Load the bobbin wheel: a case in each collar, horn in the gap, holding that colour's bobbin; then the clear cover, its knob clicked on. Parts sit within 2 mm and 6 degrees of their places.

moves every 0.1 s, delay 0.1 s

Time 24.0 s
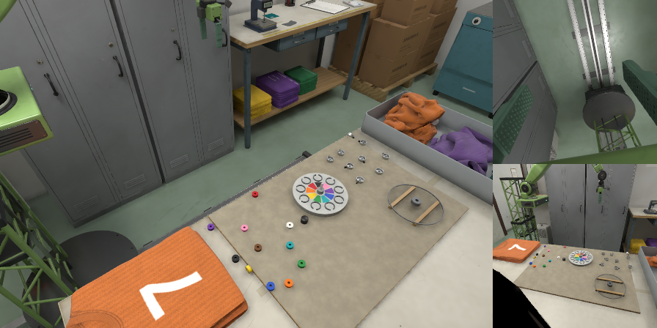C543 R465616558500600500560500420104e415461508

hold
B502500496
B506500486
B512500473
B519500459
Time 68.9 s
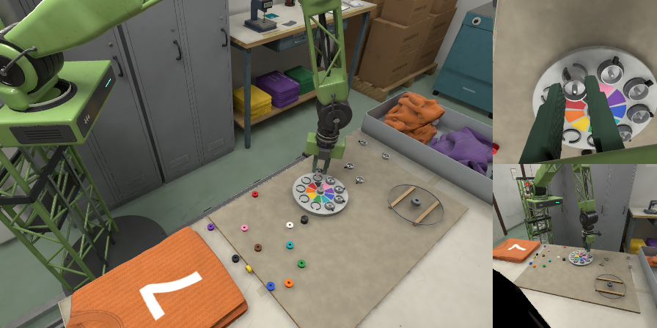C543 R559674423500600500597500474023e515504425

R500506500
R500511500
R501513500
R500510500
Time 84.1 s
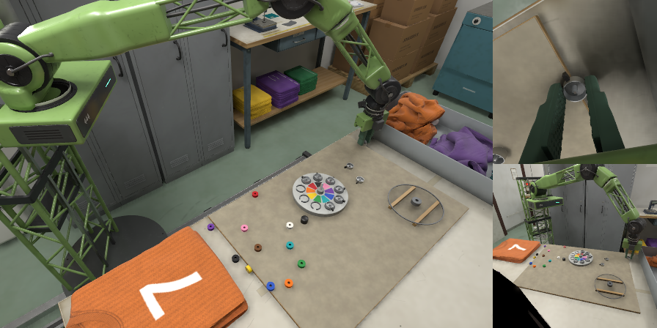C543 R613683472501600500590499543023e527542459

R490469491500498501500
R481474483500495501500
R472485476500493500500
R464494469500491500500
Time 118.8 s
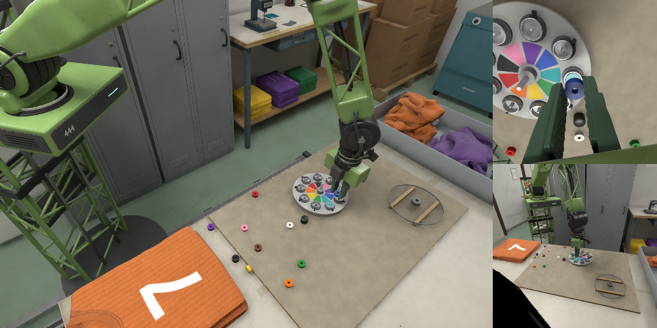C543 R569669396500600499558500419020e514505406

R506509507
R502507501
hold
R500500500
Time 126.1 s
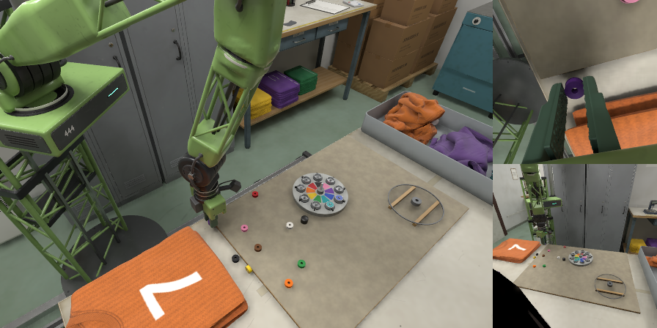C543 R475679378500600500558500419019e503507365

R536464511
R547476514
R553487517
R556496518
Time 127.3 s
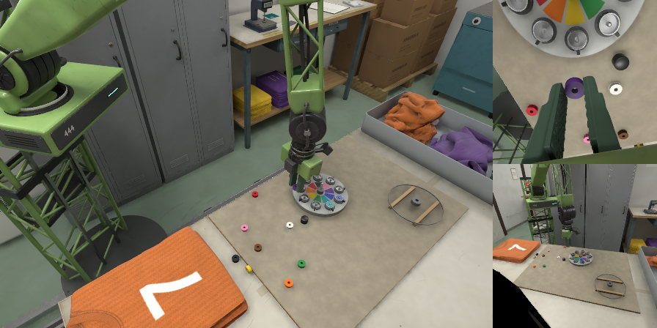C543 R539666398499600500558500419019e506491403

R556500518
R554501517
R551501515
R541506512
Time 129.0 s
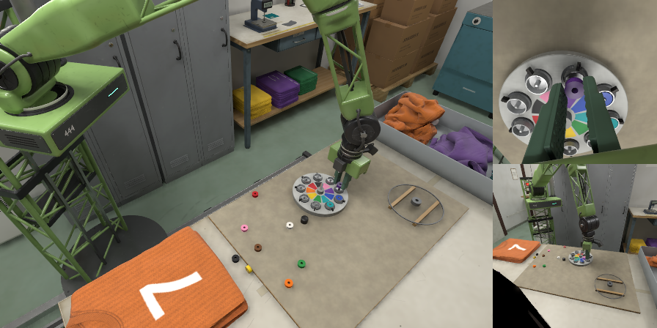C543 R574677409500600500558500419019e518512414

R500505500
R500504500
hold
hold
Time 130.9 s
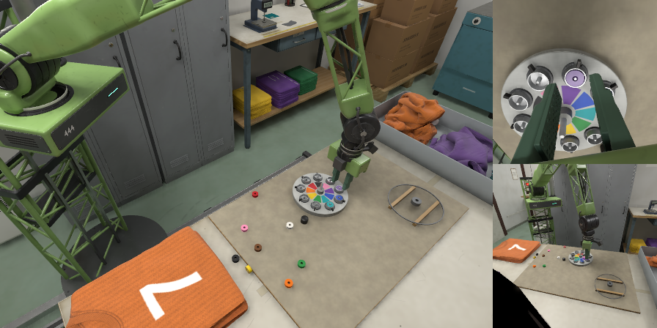C543 R572672408500600500558500419032e515506413

R465491484
R455498479
R447500476
R445499476
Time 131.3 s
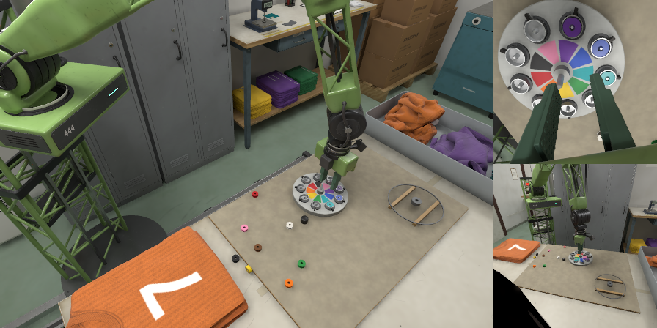C543 R559668402500600500558500419032e512500408

R444500475
R445501475
R445500475
R444500475
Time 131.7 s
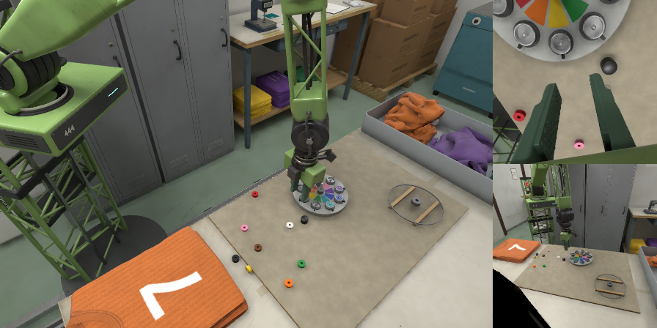C543 R535668392500600500558500419032e506493398

R445501476
R447504476
R450509478
R459519482
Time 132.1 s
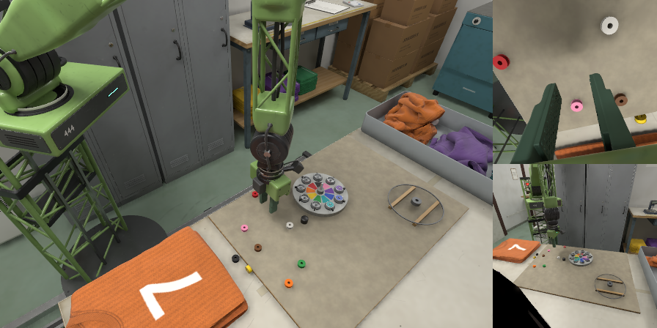C543 R512669381500600500558500419032e502490385

R470525487
R483523492
R492515496
R497508499
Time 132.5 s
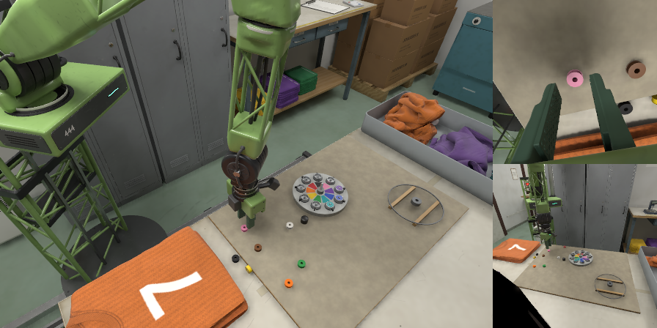C543 R499678375500600500558500419032e503499374

R500503500
hold
hold
R500505500
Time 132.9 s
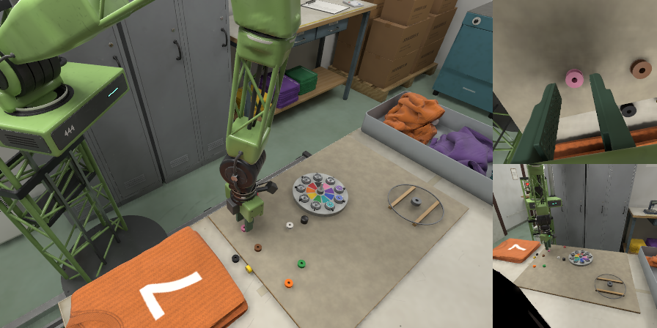C543 R498680375500600500558500419032e503501373

R500510500
R500512501
R500511501
R500507500
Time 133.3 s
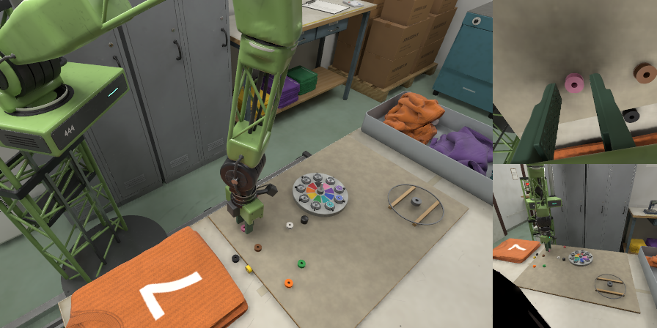C543 R498683375500600500558500419032e505504373

R500504499
hold
hold
R500500501500500500482
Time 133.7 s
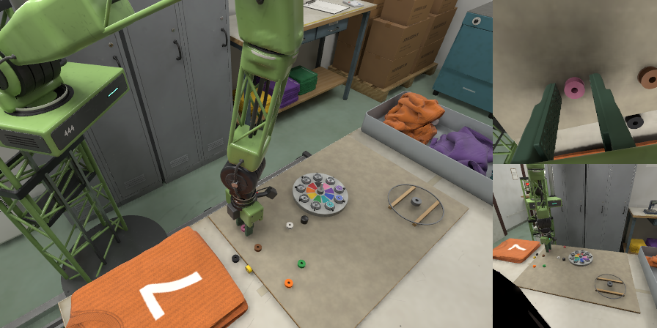C543 R498685375500600500558500419032e506506372

hold
hold
hold
hold
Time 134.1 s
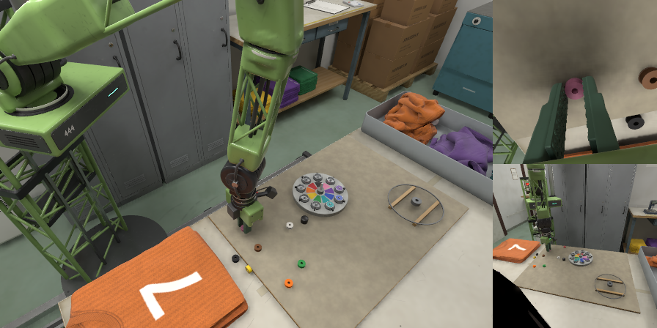C543 R498685375500600500558500419018e506506372

hold
R500493500
R501484500
R505471503
R512463507
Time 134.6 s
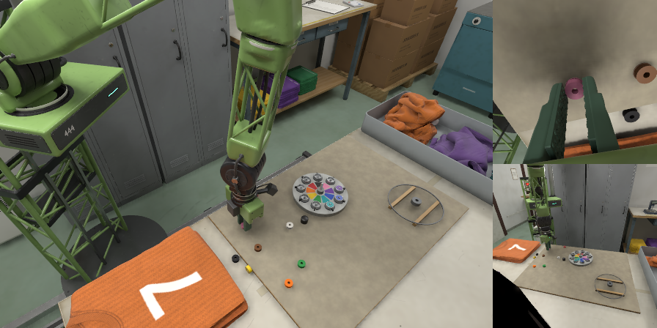C543 R499679376500600500558500419018e503500374

R523463514
R533470520
R543483526
R550493530
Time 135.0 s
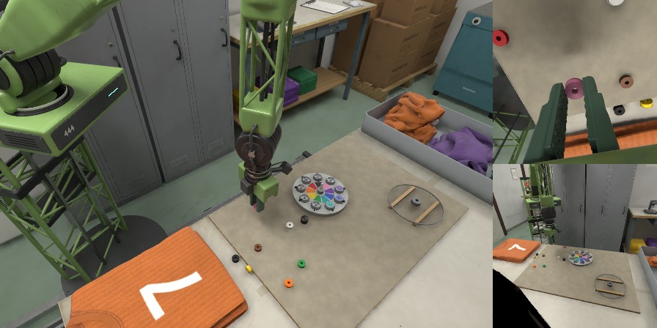C543 R512666384500600500558500419018e500488387

R552500532
R553501532
R552500531
R552500531
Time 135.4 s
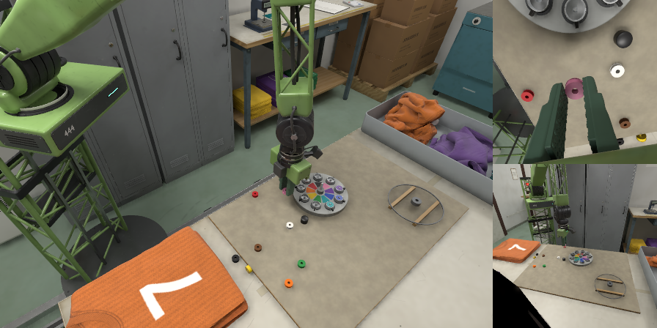C543 R531666396499600500558500419018e505490399

R552500532
R552500532
R550500531
R547501529
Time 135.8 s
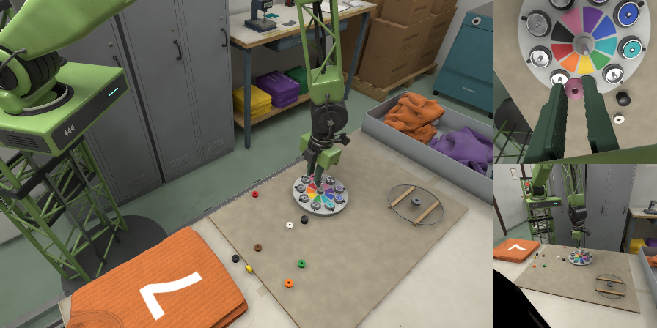C543 R556666411499600500558500419018e511496415

R538505523
R528511517
R517513510
R508512504
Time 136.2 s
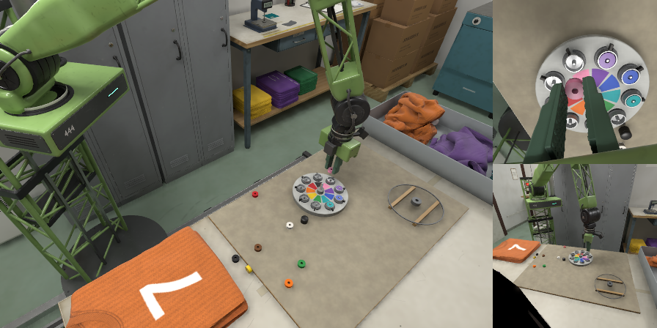C543 R569669419499600500558500419018e515504421

R501508500
hold
R500499500
hold
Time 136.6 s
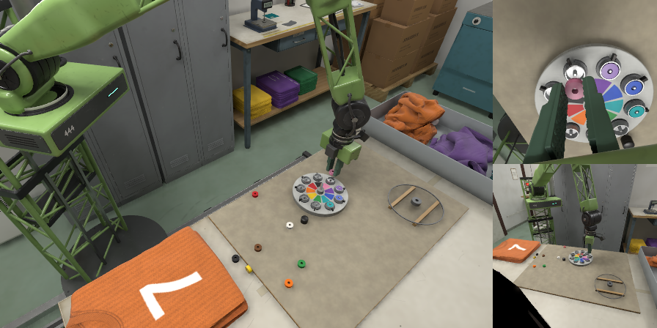C543 R569671419500600500558500419018e516505421

hold
hold
R500507500
R500514500
R500517500
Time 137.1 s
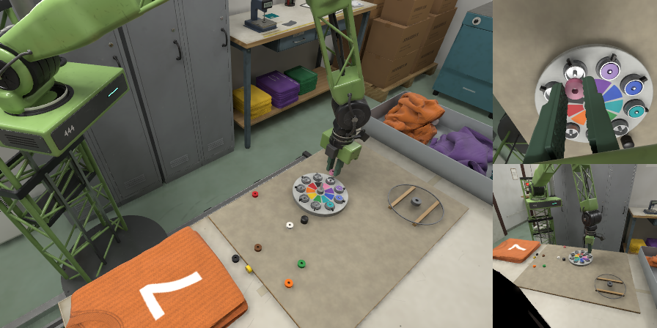C543 R569672419500600500558500419018e516506421

R500513500
R500509500
R500506500
R500505500
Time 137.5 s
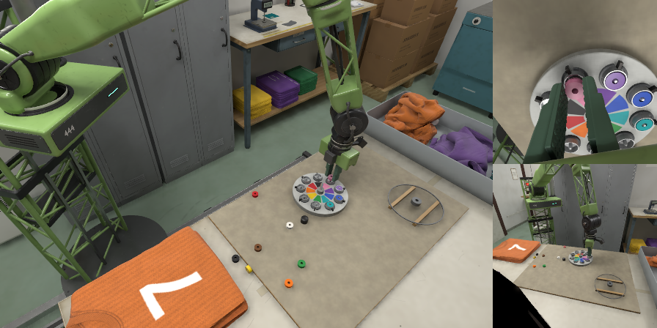C543 R569678419500600500558500419018e518511421

R500504500
R500503500
hold
hold
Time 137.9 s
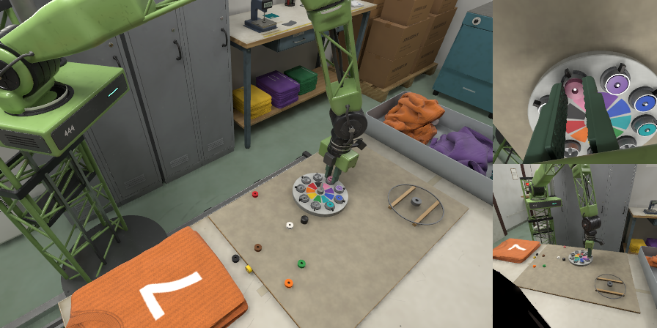C543 R569679419500600500558500419018e519512421

R500500500500500500510
R500499500500500500507
hold
hold
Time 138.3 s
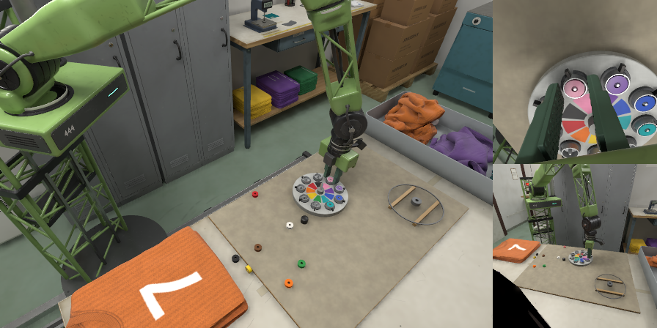C543 R569679419500600500558500419026e519512421

hold
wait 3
R500492500
R499483499500500500507
R495475495
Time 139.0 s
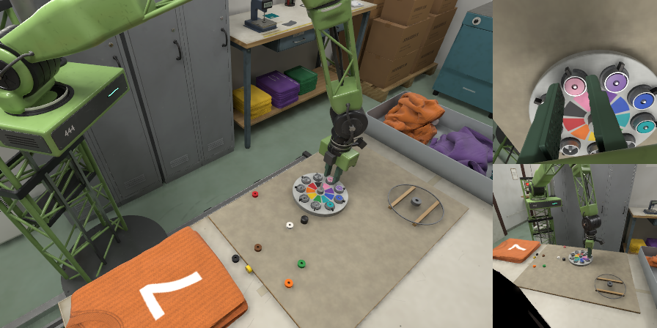C543 R569676419500600500558500419028e517509421

R489474490
R478482481
R468492473
R459499465
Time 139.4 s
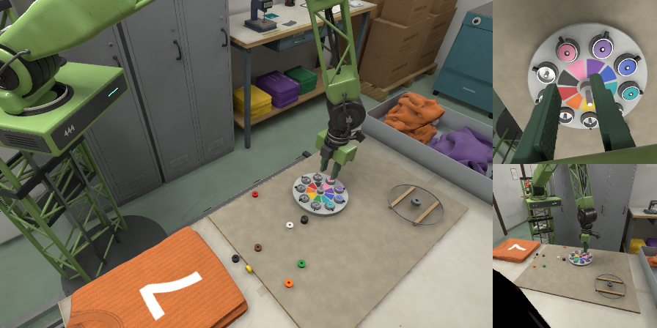C543 R560668411500600500558500419032e513500415

R454499460
R451499459
R451500459
R452500459
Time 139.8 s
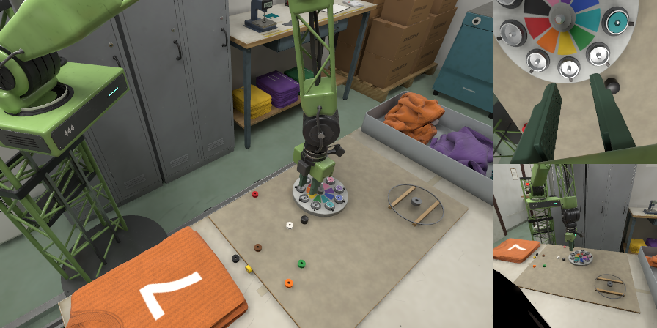C543 R543668396500600500558500419032e509495404

R452500458
R451501458
R451501459
R451500459
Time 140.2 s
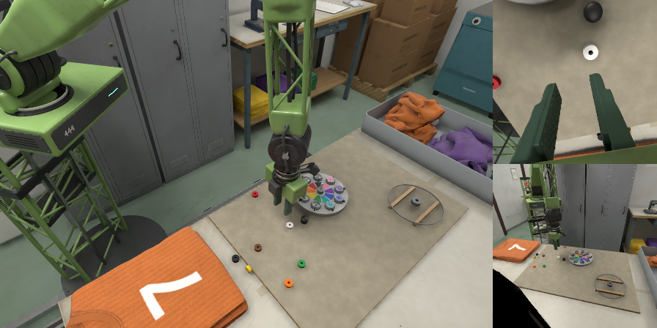C543 R519668376500600500558500419032e501491382

R452500459
R454506459
R456514462
R463524469
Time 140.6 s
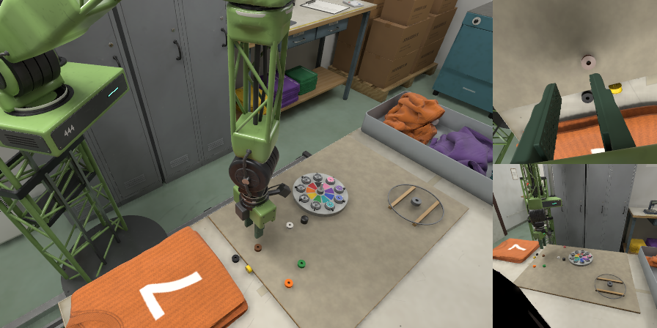C543 R502670361500600500558500419032e495491367

R473530477
R485526487
R493517494
R498508498
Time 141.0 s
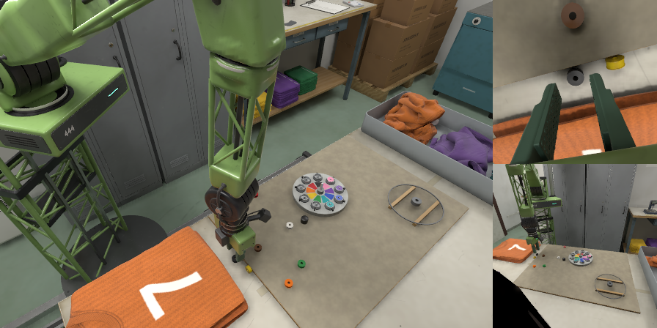C543 R492681353500600500558500419032e494501352

hold
hold
hold
hold
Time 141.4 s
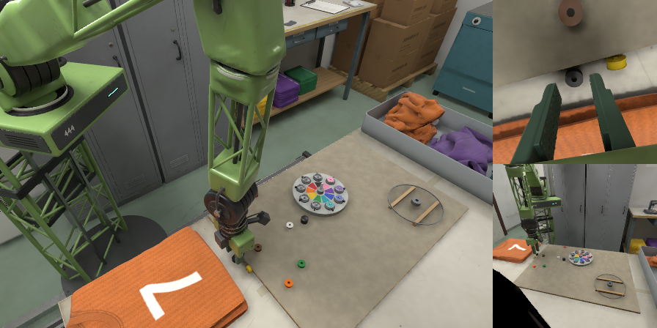C543 R492682352500600500558500419032e494503351

hold
R500505501
R501510501
R501513500
R500511500
